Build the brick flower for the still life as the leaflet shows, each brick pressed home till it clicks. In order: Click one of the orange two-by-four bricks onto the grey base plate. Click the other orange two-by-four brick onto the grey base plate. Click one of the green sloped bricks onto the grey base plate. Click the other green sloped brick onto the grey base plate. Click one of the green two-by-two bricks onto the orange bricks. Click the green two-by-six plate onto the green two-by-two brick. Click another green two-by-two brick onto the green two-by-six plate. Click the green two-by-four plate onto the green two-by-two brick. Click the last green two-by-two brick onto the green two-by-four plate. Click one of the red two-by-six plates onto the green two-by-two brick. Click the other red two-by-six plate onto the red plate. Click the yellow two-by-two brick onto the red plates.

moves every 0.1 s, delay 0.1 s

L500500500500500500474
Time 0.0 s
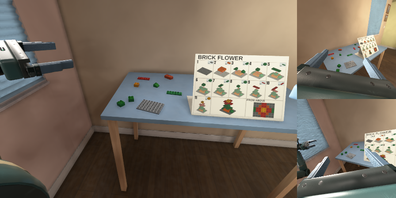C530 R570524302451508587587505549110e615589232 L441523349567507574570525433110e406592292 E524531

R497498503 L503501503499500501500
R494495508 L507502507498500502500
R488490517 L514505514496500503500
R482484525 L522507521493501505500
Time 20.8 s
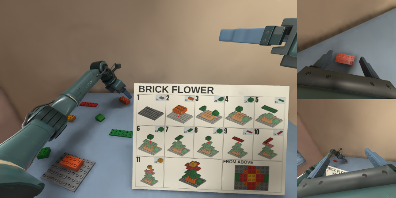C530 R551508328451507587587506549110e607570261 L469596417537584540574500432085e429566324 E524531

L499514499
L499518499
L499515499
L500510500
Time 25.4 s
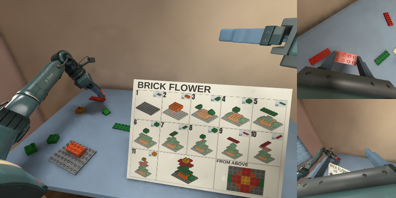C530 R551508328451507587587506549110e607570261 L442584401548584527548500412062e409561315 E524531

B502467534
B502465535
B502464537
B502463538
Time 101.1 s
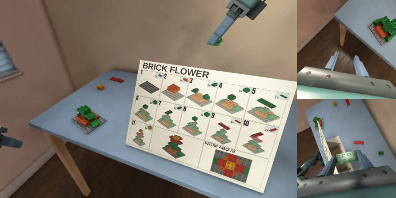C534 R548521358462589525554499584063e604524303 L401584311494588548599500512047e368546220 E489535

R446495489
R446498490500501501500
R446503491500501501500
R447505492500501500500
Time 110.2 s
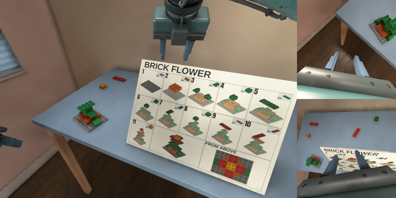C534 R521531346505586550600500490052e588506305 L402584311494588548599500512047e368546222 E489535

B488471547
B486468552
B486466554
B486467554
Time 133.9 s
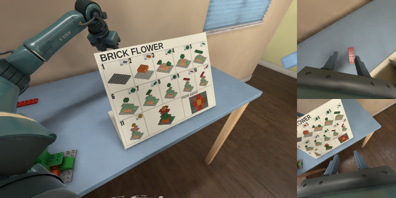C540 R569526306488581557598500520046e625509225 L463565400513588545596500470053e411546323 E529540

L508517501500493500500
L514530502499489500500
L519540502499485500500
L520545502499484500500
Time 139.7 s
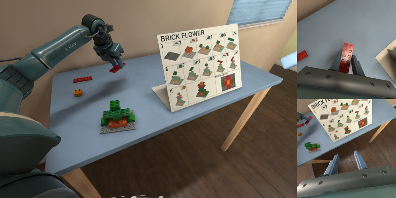C540 R569526306488581557598500520046e626509225 L466577402519589541591500459031e412549323 E529540

B477529507
B475532507
B474534508
B473535508
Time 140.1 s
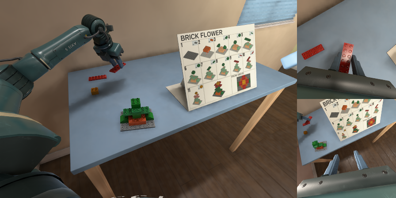C540 R569526306488581557598500520046e627509225 L466577402519589541591500459031e414549323 E529540

B474534508
B475532508
B478529507
B481525506
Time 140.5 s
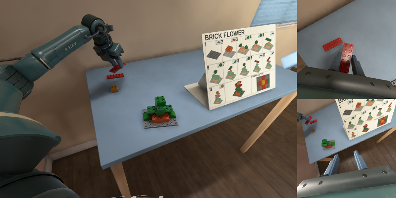C540 R569526306488581557598500520046e627509225 L466577402519589541591499459031e413549323 E529540

B484520505
B488515504
B493510502
hold
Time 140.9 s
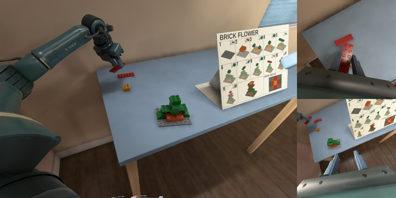C539 R569526306488581557598500520046e626509225 L466577402519589541591499459031e412549323 E529540

hold
hold
hold
hold
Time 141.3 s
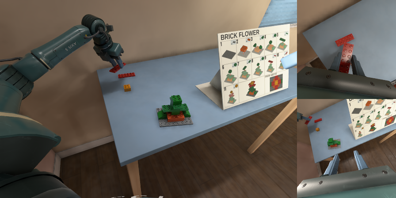C540 R569526306488581557598500520046e625509225 L466577402519589541591500459031e411549323 E529540

hold
L507499494500503500500
L514498487500507500500
L524496478500511500500
L532495470500515500500
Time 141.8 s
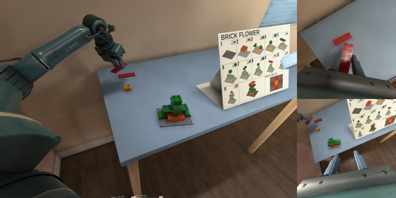C540 R569526306488581557598500520046e625509225 L469577399521589540589500455031e411549322 E529540

L536494466500517500500
L538494465500518500500
L539494464499519500500
L539494463499519500500
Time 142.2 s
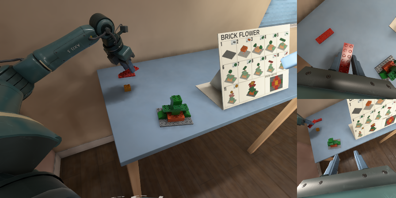C540 R569526306488581557598500520046e625509225 L484574386530589535576500435031e412550323 E529540

L538494464500518500500
L538494464500518500500
L538494464500518500500
L537494464500518500500
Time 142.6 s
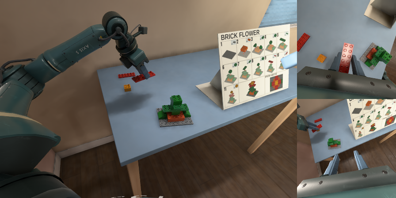C540 R569526306488581557598500520046e625509225 L501571370538589525555500416031e417551326 E529540

L538494464500519500500
L537494464500519500500
L537495464500518500500
L533497468500516500500
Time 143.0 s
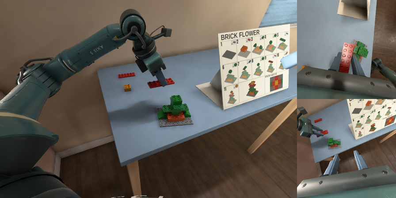C540 R569526306488581557598500520046e625509225 L518569354543589513529500404031e428552331 E529540

L524504477499511500500
L513509488499506500500
L505509495
L501506499500501500500
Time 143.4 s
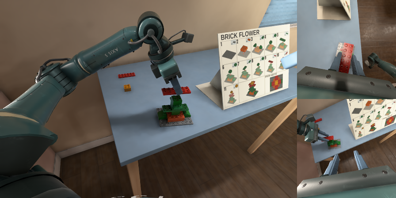C540 R569526306488581557598500520046e625509225 L528570343545589505512500401031e437554334 E529540

L500504500
hold
hold
hold
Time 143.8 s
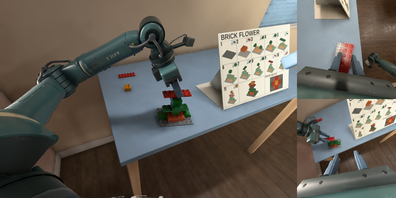C540 R569526306488581557598500520046e625509225 L529572343545589505511500401031e437554333 E529540

hold
L500503501
L501505501500500499500
L502506501
L502506501
L501506500
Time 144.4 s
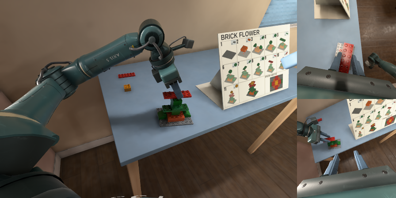C540 R569526306488581557598500520046e625509225 L529573343546589505511500401031e436555333 E529540

L501505500
L500503500
L500502500
hold
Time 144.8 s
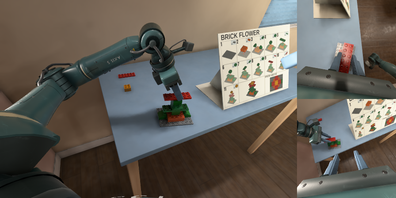C540 R569526306488581557598500520046e625509225 L530575344546589505511500401031e436556333 E529540

L500503500
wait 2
L500501500
L500499500
hold
L501499500
L501500500
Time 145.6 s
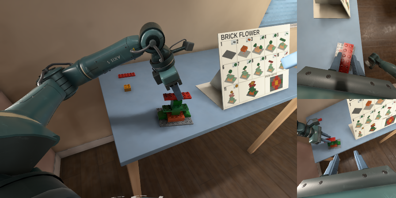C540 R569526306488581557598500520046e625509225 L530575343545589505511500401031e436556333 E529540

L500502500
hold
L500502500
hold
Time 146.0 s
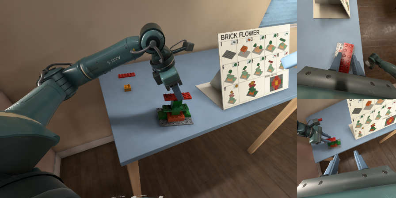C540 R569526306488581557598500520046e625509225 L530575343545589505511500401031e436556333 E529540

hold
L500506500
L499510500500500501500
L498513500
L498516500499500502500
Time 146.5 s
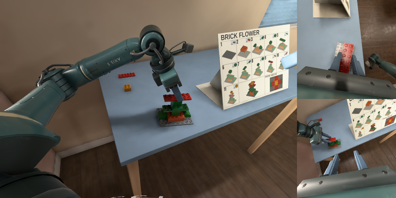C539 R569526306488581557598500520046e625509225 L530576344546589505511500401031e436557333 E529540

hold
hold
L499509500499500502500
L500502500499500501500
L500501500
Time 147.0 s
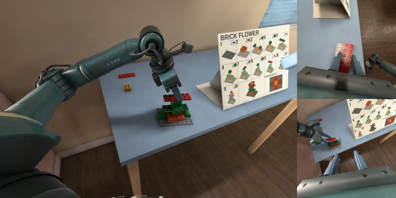C539 R569526306488581557598500520046e625509225 L530576344546588505511500401031e435557333 E529540

L500500500500500501515
hold
hold
L500500500
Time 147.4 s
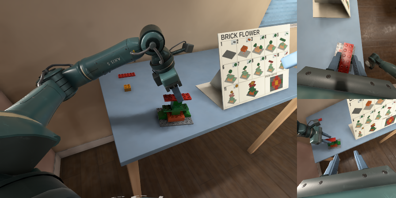C540 R569526306488581557598500520046e625509225 L530576343546589505511500401042e436557333 E529540

hold
hold
L500492500
L499482501500499500500
L495475507500495500500
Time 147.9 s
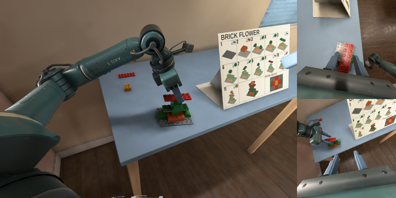C540 R569526306488581557598500520046e625509225 L530575343545589505511500401046e436556333 E529540

L489477515500491500540
L484488523500486500540
L481500528500483500540
L480507531500482500540
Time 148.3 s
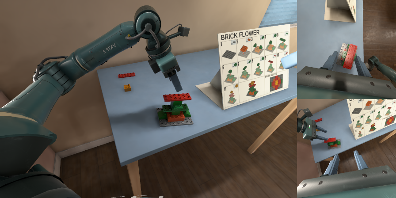C540 R569526306488581557598500520046e625509225 L525567349545589511524500403060e435552333 E529540

L480508530500482500540
L479508529500482500532
L479507529500482500500
L479507530500482500500
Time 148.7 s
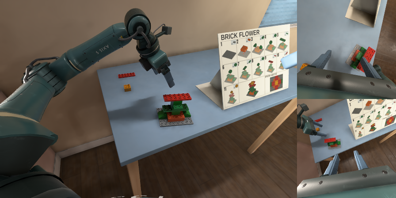C540 R569526306488581557598500520046e625509225 L516570362540589522549499413096e429552331 E529540

L479507530500482500500
L478508530501482500500
L479508529501482500500
L479507529500482500500
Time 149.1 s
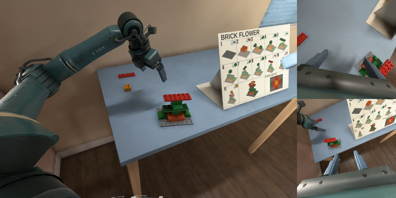C540 R569526306488581557598500520046e625509225 L507573376533589532571499430110e425552330 E529540

L478507529500482500500
L478507529500482500500
L479507529500482501500
L479507529500482501500
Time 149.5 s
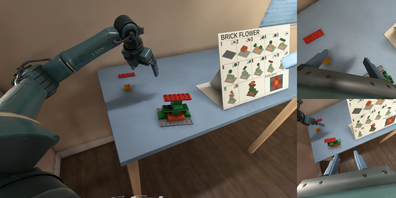C540 R569526306488581557598500520046e625509225 L497576388523589540587499451110e424552329 E529540

L479507528500482500500
L478507528501482500500
L478507528501482500500
L479507528500482500500
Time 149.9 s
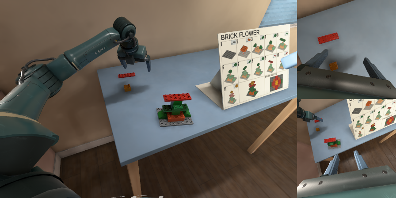C540 R569526306488581557598500520046e625509225 L488579401511589544597500477110e427552330 E529540

L478506528500482500500
L478507528501482500500
L478509528501482500500
L480514526500483500500
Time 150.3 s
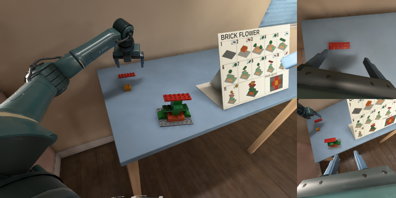C540 R569526306488581557598500520046e625509225 L478583413498589545600500505110e432552332 E529540

L482519523500485501500
L488521515500490501500
L495519506
L499513501501499500500
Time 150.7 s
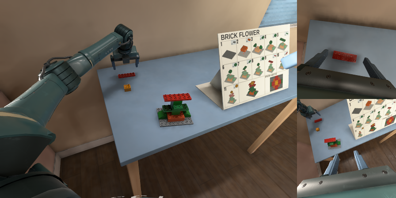C540 R569526306488581557598500520046e625509225 L470590422488589543597500526110e439552334 E529540

L500508500
hold
L500501500
hold
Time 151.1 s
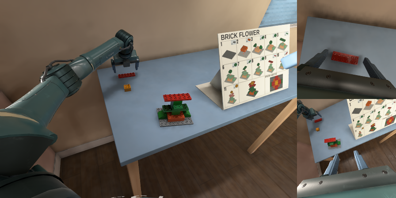C540 R569526306488581557598500520046e625509225 L470594423488589544596500527110e439554334 E529540

hold
L500507500
L501513500500501500500
L501515500
L500514499
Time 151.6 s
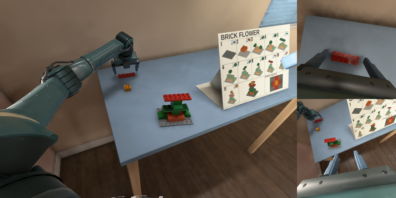C540 R569526306488581557598500520046e625509225 L470597423488589544596500526110e439555334 E529540

L500508499
L500503500
hold
L500500500499500500460
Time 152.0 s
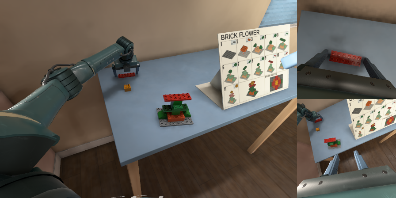C540 R569526306488581557598500520046e625509225 L470601422488589544597500526110e439557333 E529540

L500500500499500500460
L500499500500500500460
L500500500500500500460
L500500500500500500490
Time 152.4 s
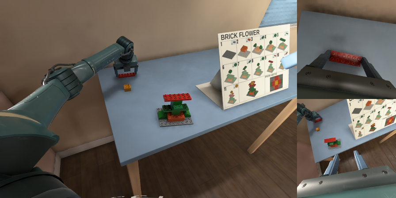C540 R569526306488581557598500520046e625509225 L470601422488589544597500526095e439556333 E529540

L500500500500500500490
L500500500500500500490
hold
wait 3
L500490500
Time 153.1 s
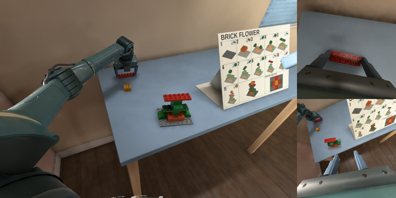C540 R569526306488581557598500520046e625509225 L470601422488589544597500526095e439556334 E529540

L501480498500501500500
L507472491500506500500
L514470482500512500500
L519477475500516500500
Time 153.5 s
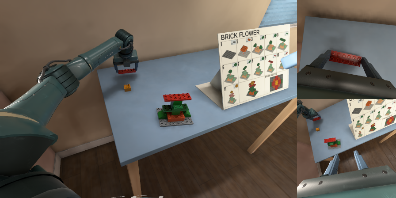C540 R569526306488581557598500520046e625509225 L472592420491589544598500520095e437554334 E529540

L522485472499518500500
L523490470499519500500
L523490470499519499500
L523490470499519500500
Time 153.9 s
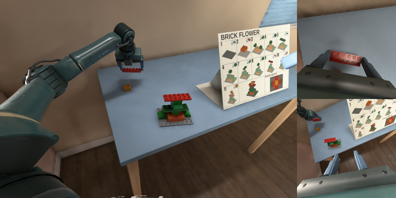C540 R569526306488581557598500520046e625509225 L482585407503589545600500493095e429553331 E529540

L524490469499520500500
L524490470499519500500
L523489470499519500500
L523489469499519500500
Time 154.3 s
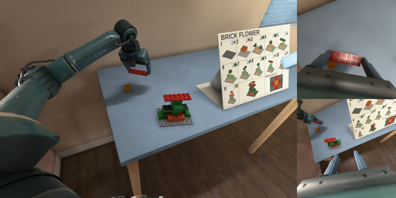C540 R569526306488581557598500520046e625509225 L492580394516590541593500464095e426553330 E529540

L523489469499519500500
L523490470499519500500e500495501
L523490469499520500500
L522489469499519500500
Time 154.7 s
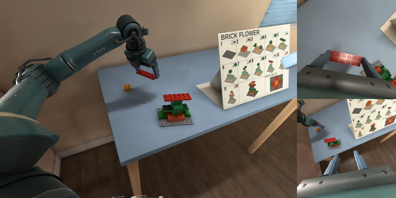C540 R569526306488581557598500520046e625509225 L503575381527590534579500439095e425552330 E529540

L523489469499519500500
L523489468500519501500
L523490468500519501500
L522489468499520500500
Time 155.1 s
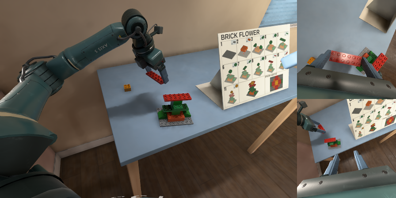C540 R569526306488581557598500520046e625509225 L513570367535590525558500419095e428551331 E529540

L522489469499520500500
L522489469500519500500
L522490468500519500500
L521494468499519501500
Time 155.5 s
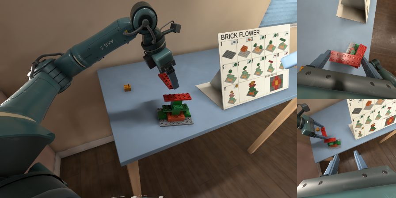C540 R569526306488581557598500520046e625509225 L522566353540591513532500405095e434550333 E529540

L519501472499517501500
L513510482500511500500
L506517491500505500500
L501514497
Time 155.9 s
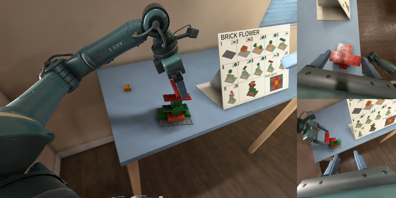C540 R569526306488581557598500520046e625509225 L529567343541591504511500401095e440551335 E529540

L500508500
hold
hold
L500500500
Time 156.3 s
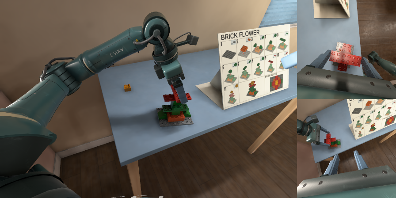C540 R569526306488581557598500520046e625509225 L529571343541591504511500401095e439553334 E529540

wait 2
L500503501500500499500
L501505502500500497500
L501505502500500497500
L501505501500500497500
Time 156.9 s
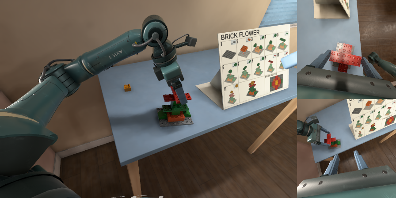C540 R569526306488581557598500520046e625509225 L530572343543590504511499401095e438554334 E529540

L500505501
L500504501
L500503500
hold
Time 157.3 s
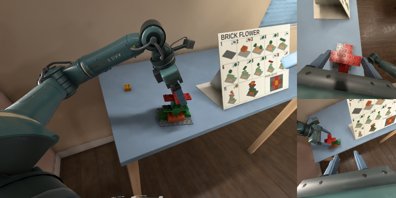C540 R569526306488581557598500520046e625509225 L530574343545589504511499401095e437555333 E529540

hold
L499506500500500501500
L499511500
L498514500500500502500
L498516500
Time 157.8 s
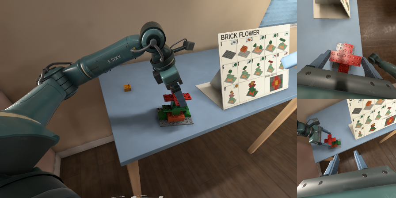C539 R569526306488581557598500520046e625509225 L530575344545589505511500401095e436556333 E529540

L498517500
L498517500499500503500
hold
hold
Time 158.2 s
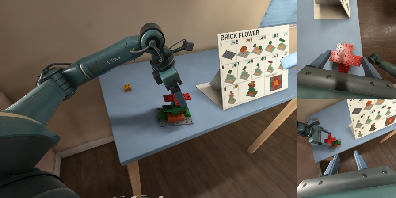C539 R569526306488581558598500520046e625509225 L530575344546589505511500401095e436556333 E529540

L499509500499500502500
L500503500
L500502500499500501500
L500501500500500501515
hold
